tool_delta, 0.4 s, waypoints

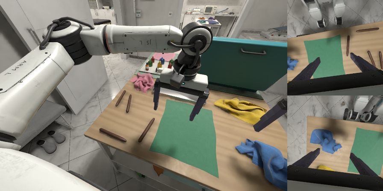R 471 338 179, 0 100 0, -93 0 38, 128. L 116 326 269, 0 100 0, -93 0 38, 128. Base. Head 22 42. Camera 1334, 0 67 74, 100 0 0

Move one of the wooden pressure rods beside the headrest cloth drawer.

R500500500 B516500507
